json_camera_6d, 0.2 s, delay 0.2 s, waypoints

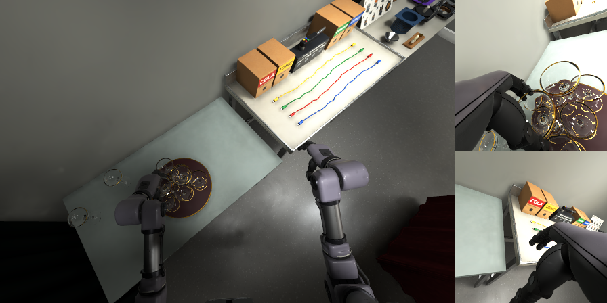R 305 39 707, 0 36 93, -5 -93 36, 96, tips 15 -8 124, 26 102 125, 5 103 125, -11 40 66, -27 38 60. L -279 152 755, 0 36 93, 7 93 -36, 81, tips 14 -1 125, 25 -98 126, 5 -97 126, -12 -43 56, -28 -40 50. Base. Head -3 69. Camera 1011, 0 -36 -93
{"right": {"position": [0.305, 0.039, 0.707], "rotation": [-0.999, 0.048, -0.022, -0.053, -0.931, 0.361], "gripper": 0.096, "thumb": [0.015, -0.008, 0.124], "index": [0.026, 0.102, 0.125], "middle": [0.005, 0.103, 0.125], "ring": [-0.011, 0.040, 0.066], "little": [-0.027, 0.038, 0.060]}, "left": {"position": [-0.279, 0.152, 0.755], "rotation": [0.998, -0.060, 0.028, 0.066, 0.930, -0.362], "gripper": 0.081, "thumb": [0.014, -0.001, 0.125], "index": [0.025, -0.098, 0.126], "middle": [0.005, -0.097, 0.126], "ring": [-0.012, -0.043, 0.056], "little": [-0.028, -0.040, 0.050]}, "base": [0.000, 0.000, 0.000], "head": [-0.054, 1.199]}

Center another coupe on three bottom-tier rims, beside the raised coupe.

{"right": {"position": [0.305, 0.039, 0.707], "rotation": [-0.999, 0.048, -0.022, -0.053, -0.931, 0.361], "gripper": 0.096, "thumb": [0.015, -0.009, 0.124], "index": [0.026, 0.102, 0.126], "middle": [0.005, 0.103, 0.126], "ring": [-0.011, 0.040, 0.066], "little": [-0.027, 0.037, 0.059]}, "left": {"position": [-0.279, 0.157, 0.769], "rotation": [0.998, -0.060, 0.029, 0.067, 0.931, -0.360], "gripper": 0.067, "thumb": [0.015, -0.009, 0.126], "index": [0.025, -0.094, 0.127], "middle": [0.005, -0.090, 0.126], "ring": [-0.012, -0.043, 0.056], "little": [-0.027, -0.039, 0.051]}, "base": [0.000, 0.000, -0.001], "head": [-0.055, 1.199]}
